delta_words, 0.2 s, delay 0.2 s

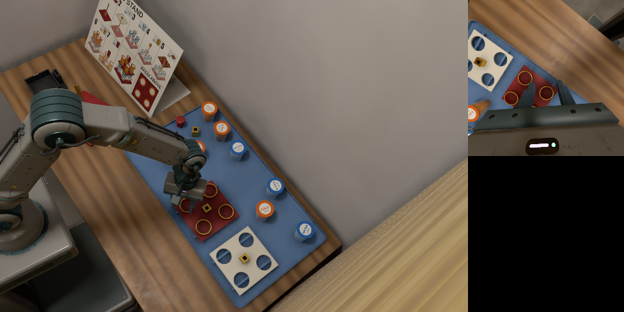R -14 1178 445, -6 97 -25, -98 -1 20, 44. Base. Camera 1330, 10 88 46, 99 -12 0

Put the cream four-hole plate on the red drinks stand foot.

R right 84 down 35 near 45 tipnear 7 ccw 22 tipright 1 B500500500
